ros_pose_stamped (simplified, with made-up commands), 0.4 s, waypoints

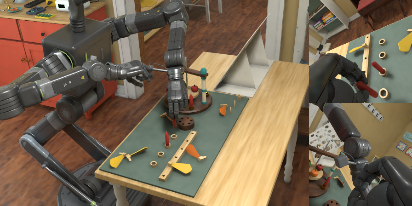R 399 -114 261, 24 46 -85, 55 66 51, 20, tips 15 29 125, 24 64 125, 6 64 125, -10 40 66, -22 39 59. L 507 -88 113, 4 -7 -100, -43 90 -8, 4, tips 15 -38 124, 24 -60 125, 6 -55 125, -10 -42 56, -22 -42 51. Base. Camera 1084 -1247 955, -42 74 -52, 89 45 -8
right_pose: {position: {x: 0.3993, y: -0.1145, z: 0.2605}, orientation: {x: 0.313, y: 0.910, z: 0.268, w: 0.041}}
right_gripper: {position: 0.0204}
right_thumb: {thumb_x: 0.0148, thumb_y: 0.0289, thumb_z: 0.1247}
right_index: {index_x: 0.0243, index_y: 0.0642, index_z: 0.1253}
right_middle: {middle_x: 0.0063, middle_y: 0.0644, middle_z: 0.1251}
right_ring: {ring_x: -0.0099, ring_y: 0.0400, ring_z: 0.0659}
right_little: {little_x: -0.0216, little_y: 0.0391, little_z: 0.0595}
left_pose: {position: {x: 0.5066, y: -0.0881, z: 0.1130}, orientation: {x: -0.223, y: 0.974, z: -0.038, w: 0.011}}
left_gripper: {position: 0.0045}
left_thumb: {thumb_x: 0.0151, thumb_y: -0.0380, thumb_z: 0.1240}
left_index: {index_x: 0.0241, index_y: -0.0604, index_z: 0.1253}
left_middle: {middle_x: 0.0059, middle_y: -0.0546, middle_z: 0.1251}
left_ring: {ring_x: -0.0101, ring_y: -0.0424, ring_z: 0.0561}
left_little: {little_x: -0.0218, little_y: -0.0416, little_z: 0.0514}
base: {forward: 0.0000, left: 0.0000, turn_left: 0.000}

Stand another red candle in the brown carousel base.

right_pose: {position: {x: 0.3991, y: -0.1136, z: 0.2607}, orientation: {x: 0.313, y: 0.911, z: 0.267, w: 0.041}}
right_gripper: {position: 0.0201}
right_thumb: {thumb_x: 0.0150, thumb_y: 0.0296, thumb_z: 0.1247}
right_middle: {middle_x: 0.0063, middle_y: 0.0649, middle_z: 0.1252}
right_ring: {ring_x: -0.0100, ring_y: 0.0400, ring_z: 0.0661}
right_little: {little_x: -0.0214, little_y: 0.0391, little_z: 0.0595}
left_pose: {position: {x: 0.5143, y: 0.0397, z: 0.2053}, orientation: {x: -0.224, y: 0.974, z: -0.041, w: 0.005}}
left_gripper: {position: 0.0000}
left_thumb: {thumb_x: 0.0160, thumb_y: -0.0477, thumb_z: 0.1209}
left_index: {index_x: 0.0229, index_y: -0.0545, index_z: 0.1234}
left_middle: {middle_x: 0.0064, middle_y: -0.0516, middle_z: 0.1237}
left_ring: {ring_x: -0.0102, ring_y: -0.0426, ring_z: 0.0558}
left_little: {little_x: -0.0213, little_y: -0.0411, little_z: 0.0518}
